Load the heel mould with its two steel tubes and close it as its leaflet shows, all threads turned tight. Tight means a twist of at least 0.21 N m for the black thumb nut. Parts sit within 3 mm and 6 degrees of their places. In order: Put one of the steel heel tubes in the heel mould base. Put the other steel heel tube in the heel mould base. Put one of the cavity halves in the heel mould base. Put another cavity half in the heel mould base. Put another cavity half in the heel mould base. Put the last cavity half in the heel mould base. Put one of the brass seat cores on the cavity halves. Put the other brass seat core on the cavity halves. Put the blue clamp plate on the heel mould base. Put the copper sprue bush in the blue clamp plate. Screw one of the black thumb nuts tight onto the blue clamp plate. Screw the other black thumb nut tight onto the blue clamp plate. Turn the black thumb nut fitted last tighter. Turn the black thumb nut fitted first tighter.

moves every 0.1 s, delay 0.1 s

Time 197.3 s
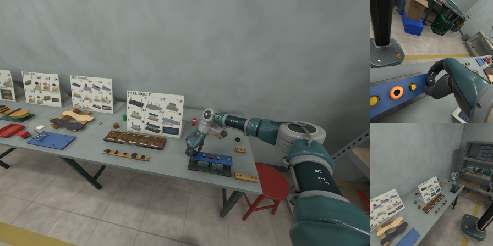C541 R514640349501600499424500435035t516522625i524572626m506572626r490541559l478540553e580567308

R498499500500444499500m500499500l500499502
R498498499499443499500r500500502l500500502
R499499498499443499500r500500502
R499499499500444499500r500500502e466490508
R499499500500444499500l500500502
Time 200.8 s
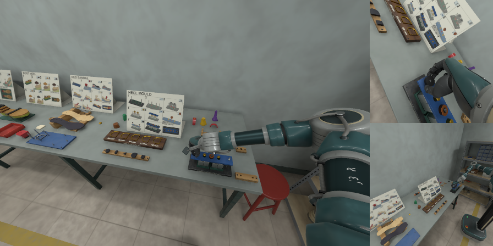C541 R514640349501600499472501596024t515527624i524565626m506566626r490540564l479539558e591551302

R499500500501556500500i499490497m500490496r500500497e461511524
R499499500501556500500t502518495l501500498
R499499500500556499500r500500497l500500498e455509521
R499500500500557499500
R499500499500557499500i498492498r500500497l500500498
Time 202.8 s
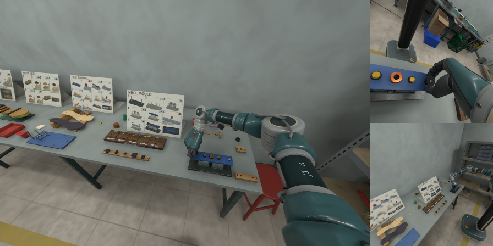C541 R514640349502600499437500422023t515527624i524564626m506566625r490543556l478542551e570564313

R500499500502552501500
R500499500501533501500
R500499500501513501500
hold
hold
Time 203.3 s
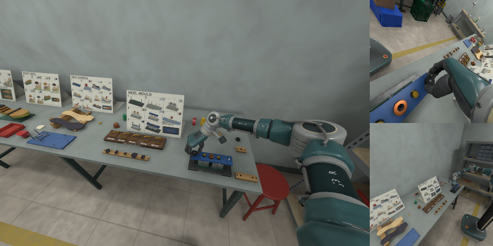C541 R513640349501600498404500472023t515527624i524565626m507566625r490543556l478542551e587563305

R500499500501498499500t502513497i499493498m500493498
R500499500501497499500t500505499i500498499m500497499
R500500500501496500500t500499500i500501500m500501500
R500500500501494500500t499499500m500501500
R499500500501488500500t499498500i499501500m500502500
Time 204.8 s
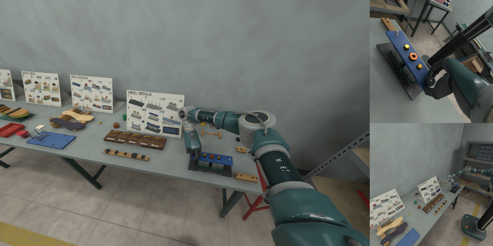C541 R514640349500600499536499407035t515522625i524572625m507571626r490540565l479539559e554564317

R499498499500443498500
R499499499500444499500
R499499499500444499500
R499499499500444499500
R499499499499444499500
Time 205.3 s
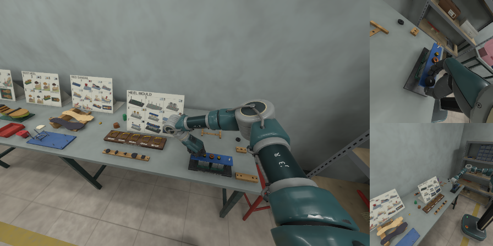C541 R514640349501600500599499483035t515522625i524572625m507571626r490540566l478539559e551556318

R499499499499444500500
R498499498499444500500
R498499498500445500500
R499499498500445500500e539492488
R499499499500444500500e546498484
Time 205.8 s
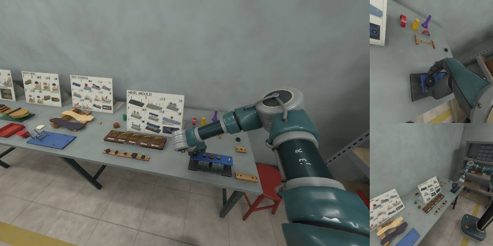C541 R514640349501600499565500576035t515522625i524572625m507571626r490540566l478539559e562546315

R500500499500444500500e553507479
R500499499500445500500e556515474
R500499499500445500500e549515473
R500500499500445500500
R500500499499448501500
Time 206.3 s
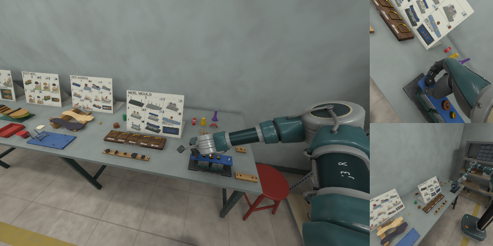C541 R513640349502600499469502595035t515522625i524572625m507571626r490540566l478539559e586549305

R499498501500467501500
R499497503501488501500
hold
hold
hold
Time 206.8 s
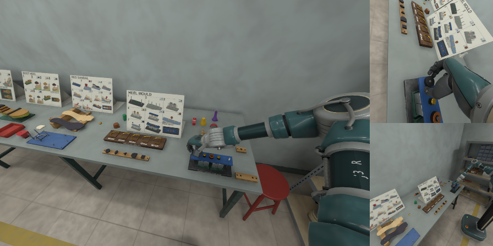C541 R514640349502600500434501575035t515522625i524572625m507571626r490540566l478539559e589542302

hold
R499500499500502500500t500506500i500495500m500494500
R499500499500503500500e503507499
R499500499500503500500i500495500m500494499e505510498
R499500499500505500500t501500500i500495500m500494500e505512498
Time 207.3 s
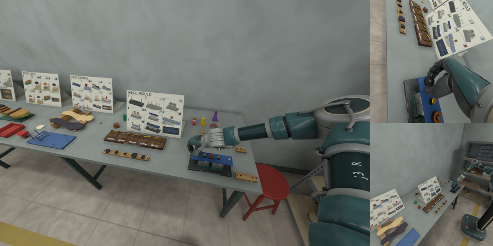C541 R514640349502600499436502577027t514525625i524568625m507567626r490540566l478539559e590543302

R498500499500511500500i500495500m500499499e509521496
R499500499500520500500t501503499i500499500m500499499
R500500498500535500500t502512497i499499499m499497498r500500499l501501499
R499500499501548500500t502518495i499496498m499493497r500500497l501501498
R498500499501555500500t502519495i498492497m499491497l501500497e471517520
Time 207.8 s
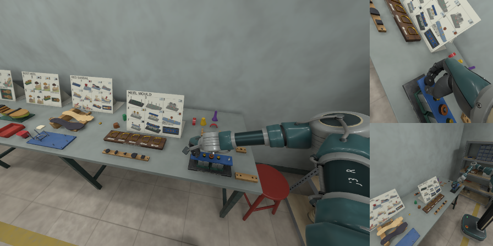C541 R514640349501600498472502596025t514526624i524566626m506566625r490540565l479539559e592553301

R498499500501556500500i499491498m500491497r500500497l501500497e462508524
R498499501501556500500r500500497
R498499501501557499500r500500497l500500498
R498499500501557499500t504518495r500500497l500500498
R498500500501556499500e458511514
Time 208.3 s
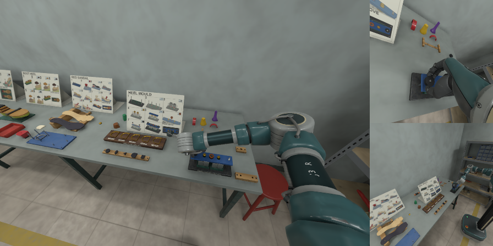C541 R514640349501600499567500574023t513526624i524564625m506564625r490540561l479539555e574561312

R499500500500556500500t505519495r500501497l500501498e459493513
R499500500500556500500e457479512
R499500500500557500500e464482508
R499500501501557500500r499501498l500501499e472495505
R500500501501557500500e483504502
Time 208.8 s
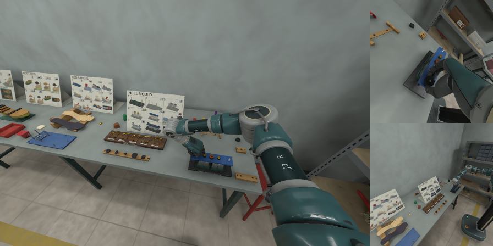C541 R514640349501600499598499481023t514527624i524565625m506565625r491541558l479540552e554559318

R500500501501557500500
R500500501501557501500r500502499l500501499
R501500500501557501500
R501500500501557501500
R501500500501556501500
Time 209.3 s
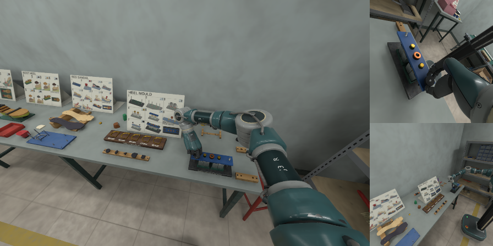C541 R514640349502600499544499410023t514527624i524565625m506565625r490543556l478542551e552564318

R501500500501557501500e534505492
R501500500501557501500
R501500500501557500500
R501500500501557500500
R501500499502557501500t505518495i498491497
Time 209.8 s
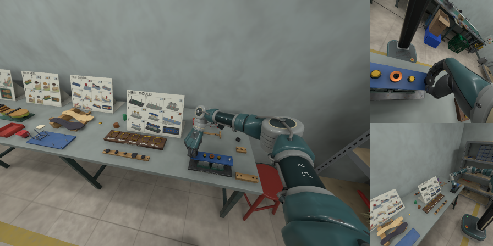C541 R514640349502600499438501422023t514527624i524565626m506565625r490543556l478542551e570566312

R501499499502553501500
R500499499501534501500
R500499499501514501500
hold
hold
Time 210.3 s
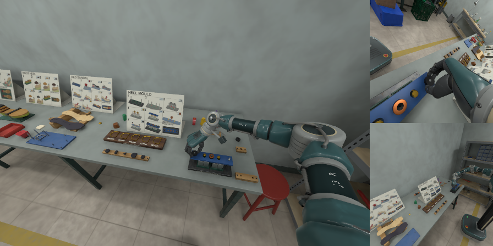C541 R513640349502600499404501472023t514527624i524566625m506565625r490543556l478542551e587564304

R500499499500499500500t503513497i499493498m500493498
R500499499500497500500t501504499i500498499m500498499
R500499499500496500500t500499500i500501500m500501500
R500500499501494500500t500499500i500501500m500501500
R500500499501489500500t500498500i500501500m500502500
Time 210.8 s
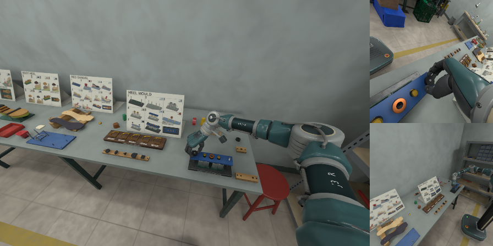C541 R514640349501600499405501468026t514526624i524567625m506566626r490543556l478542551e587565304

R499500499500481500500t500498500i500502500m500502500
R499500500500466499500t500496500i500504500m500504500
R499500500500452499500t500497500
R498500499499446499500i500501500m500502499
R498499499499444499500
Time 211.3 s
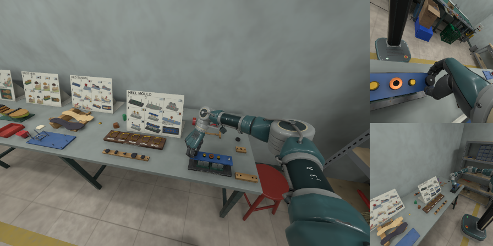C541 R514640349501600500439500421034t514522624i524572626m506571626r490543556l478542551e575567310

R499499499499444499500
R500499499500444499500r500499501l500500501
R500499499500444499500r500498504l501498503
R499499499500444499500l501498506
R498499499500444499500t501500500r500499506l500499503e478480505
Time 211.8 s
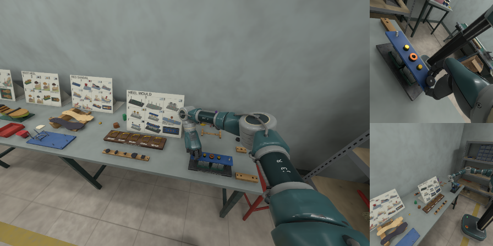C541 R514640349500600499535499406034t514522624i524571625m506572625r490542558l478541553e555565317

R498499499500444499500l501498503
R499499500500444499500r500500502l501499503e492476502
R499500499500445499500r500500502l501499503
R499499499500445499500r500500502
R499499499499445499500l500500502e517486497
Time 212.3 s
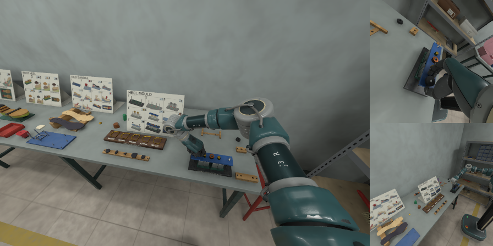C541 R514640349501600499598499482035t515522624i524571626m506572625r490541563l479539558e550554318

R499498499499445500500r500500502
R499499499500448500500
R498499498500467500500r500499501
R498499498500488500500
hold
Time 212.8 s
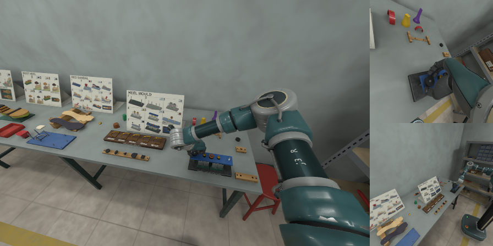C541 R514640349501600499582499557035t515522624i524571625m506572625r490541566l479539560e559547316

hold
R500490499t500497500i500504500m500503501
R504480501t500495500i500506500m500505501
R517480509500499500500m500505500
R533487517500497500500
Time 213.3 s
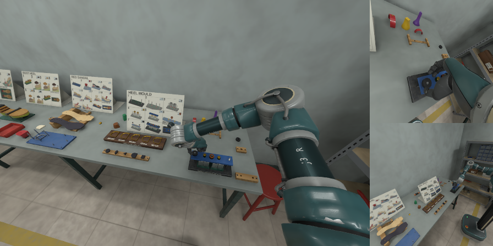C541 R515636349501600499581499558040t515520624i524574626m506574626r490540566l479539560e561544315

R544495522500496500500
R547500525501496500500e538506486
R547504525501496500500e536514486
R547506525500496500500
R547505525501497500500e529511485
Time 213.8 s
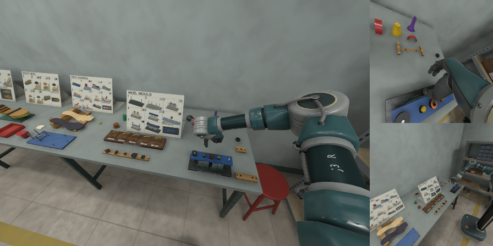C541 R539634363501600499577500564045t515517624i524577626m506577625r490540566l479539560e578544309

R547505525501497499500e527516485
R548506525501496499500
R548507524501496500500
R547506525501496500500
R547506524501496500500
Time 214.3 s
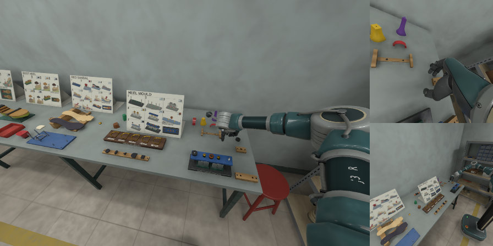C541 R562637375501600499573500569045t515517624i524577626m506577625r490540566l479539560e591550301

R547508524501496500500
R546510524501497500500
R541515522500497500500
R535519520501497500500
R522520513501497500500
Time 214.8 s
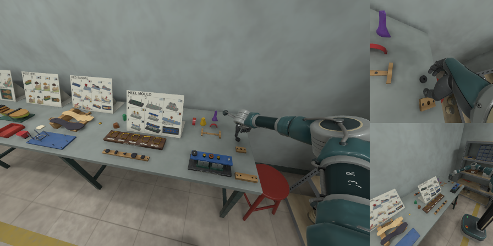C541 R588644389500600499567501574045t515517624i524577626m506577625r490540566l479539560e594556300

R511518506
R502510501
R499503499
hold
hold
hold
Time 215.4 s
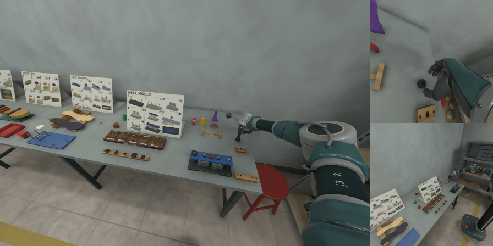C541 R593651392500600500566500575045t515517624i524577626m506577625r490540566l479539560e591561301

hold
R499499498
hold
R499498498
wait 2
R498505499
R497512499
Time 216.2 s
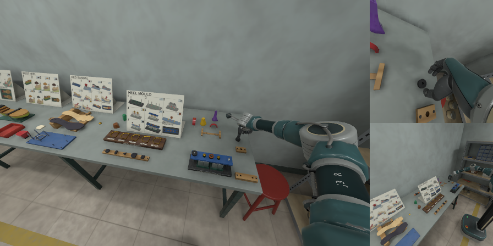C541 R593651392500600500566500575045t515517624i524577626m506577625r490540566l479539560e591561301

R497518499
R498520499
R498518499
R498513499
R499506498
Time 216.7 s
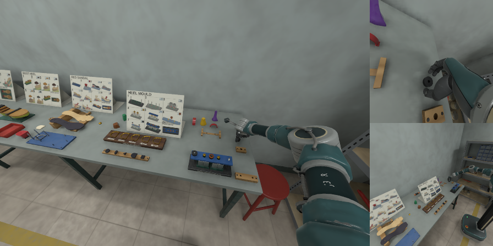C541 R593660392500600500566500575045t515517624i524577626m506577625r490540566l479539560e588567303

R499501498
hold
hold
R499500499t500505500i500495500m500496500
R500501499
Rt500505500i500494500m500496500
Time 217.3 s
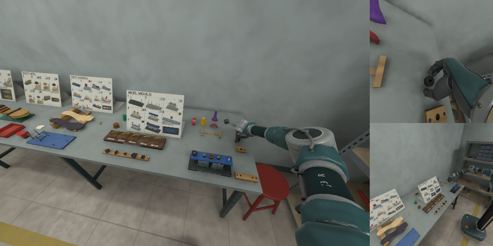C541 R593662392500600500566500575043t515518624i524576626m506576625r490540566l479539560e587568303

Rt500504500i500494500m500496500
Rt500504500i500494500m500496500
Ri500494500m500496500
Rt500504500i500494500m500496500
Rt500499500i500499500m500496500
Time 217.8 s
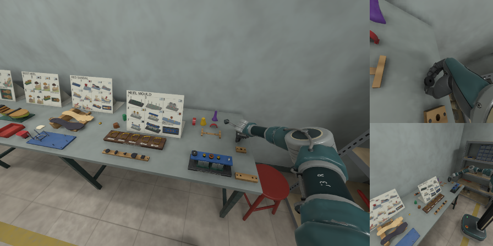C541 R593662392500600500566500575028t515524624i524566626m506569625r490540566l479539560e587569303

Rm500496500
Rm500496500
Rm500495500
Rt500506499i499496499m500499499
Rt501512498i499494499m500498499r500500498l500500498
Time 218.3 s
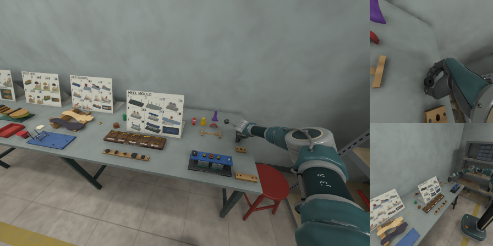C541 R593662392500600500566500575027t515523624i524566626m506564625r490540566l479539560e587569303

Rt501515497i499493498m500497498r500500497l501500497
Rt501511498i499494499
Rt501511497i499493498m500495498r500500497l501501497
R498497498500499500500r500500497
R497490497500497500500l500500498
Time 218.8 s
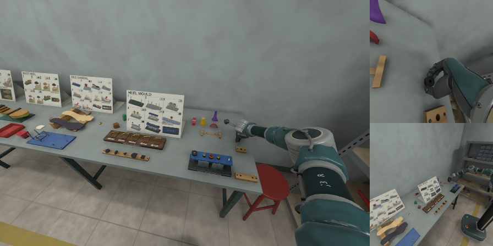C541 R593662392500600500566500575024t515525624i524564626m506565625r490540562l479539556e587569303

R496482493500495500500i499494498r500500497l500500498
R490476484500490500500
R484474474500485500500r500501497l500501498e530481478
R480474468500482500500t501512497l500501498e532484473
R478475465500481499500t501514497i499493498m500494498
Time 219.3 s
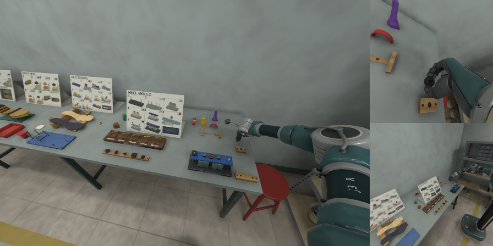C541 R588652385500600500552500586024t515525624i524564625m506565625r491540558l479540553e596561297

R476477464499480500500t501516496i498492497r499501499l500501498
R475479463499480500500i498491497m500493497
R476480463499480500500l500501499
R476480463499481500500i499491498r500501499
R476480463499481500500
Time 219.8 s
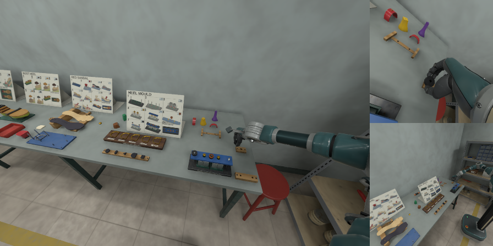C541 R576640367501600500518500598024t515526624i524564625m506565625r490541557l478541551e610554281

R475481462499480500500e516500471
R475481462499480500500
R476483462499481500500
R476487464500482500500
R478493467500483500500
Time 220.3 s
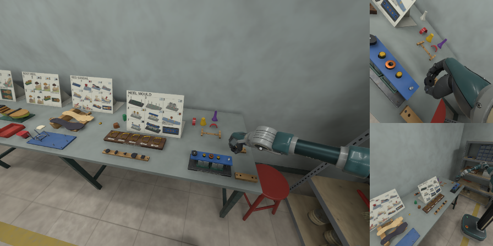C541 R565631349501600499487501599024t515526624i524564625m506565625r490542556l478542551e618553266

R485504478499488500500
R493512489499494500500
R497510497t501511498i499494498m500496499r500501499
R499503499500499500500
R499499499
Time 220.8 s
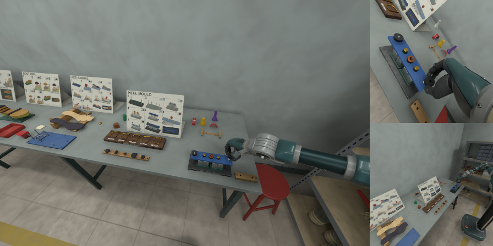C541 R558633340501600499469501595024t515525624i524564625m506565625r490543556l478542551e620554262

hold
R499500499
R498505500500500502500
R498509500500500503500
R498510500
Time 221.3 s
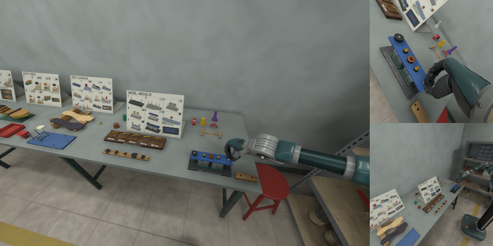C541 R558634340500600499468501595024t515525624i524564625m506565625r490543556l478542551e620555262

R498507500
R499504499
Rt501514496m500495498
R500503499500500500500t502515496i498493498m500494498
Rt502517496i498492498
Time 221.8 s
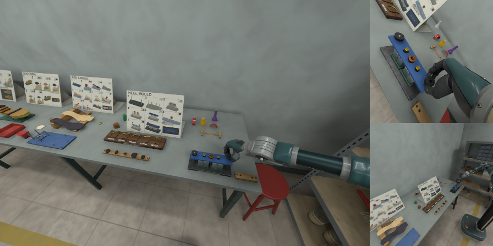C541 R558636341498600500468500595024t515525624i524564625m506564624r490543556l478542551e620555264

R500502498t502517496
R500498498
R499494498
R499494499
Rt501511497i499494498m499495498
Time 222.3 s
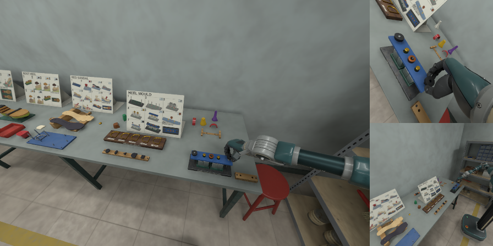C541 R558635340498600500468500595024t515526624i524564625m507565625r490543556l478542551e620555262

hold
hold
R499502499m500496499
R499505500
R499505500
R499504499
